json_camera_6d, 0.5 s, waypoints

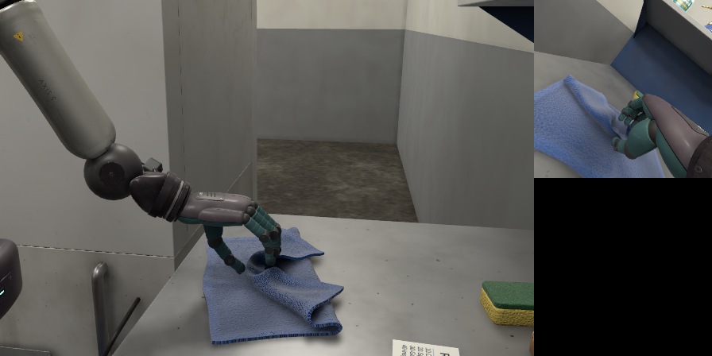R -20 118 795, 41 86 30, 91 -42 -2, 32, tips 15 23 124, 21 70 125, 4 70 126, -12 70 122, -28 73 109. Camera 375, 0 -96 -28
{"arm": {"position": [-0.020, 0.118, 0.795], "rotation": [-0.108, -0.275, 0.955, 0.906, -0.422, -0.019], "gripper": 0.032, "thumb": [0.015, 0.023, 0.124], "index": [0.021, 0.070, 0.125], "middle": [0.004, 0.070, 0.126], "ring": [-0.012, 0.070, 0.122], "little": [-0.028, 0.073, 0.109]}}

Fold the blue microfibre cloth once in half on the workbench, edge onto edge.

{"arm": {"position": [0.016, 0.087, 0.790], "rotation": [-0.107, -0.275, 0.955, 0.980, -0.190, 0.055], "gripper": 0.031, "thumb": [0.015, 0.023, 0.124], "index": [0.021, 0.071, 0.125], "middle": [0.004, 0.070, 0.125], "ring": [-0.013, 0.070, 0.122], "little": [-0.028, 0.073, 0.109]}}
